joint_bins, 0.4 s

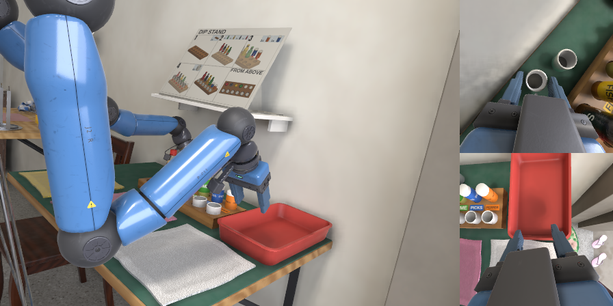R joints 14 2 133 14 -102 -17, 500 -268 135, 56 10 -82, 17 -98 0, 59. L joints 6 48 41 34 -75 -70, 752 160 40, 29 -51 -81, -86 -50 1, 53. Torso joints 637. Base. Camera -108 -700 384, 74 64 -19, 67 -73 15

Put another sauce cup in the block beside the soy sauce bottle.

128 128 128 128 128 128 161 127 129 125 128 130 127 123 128 128 128 128
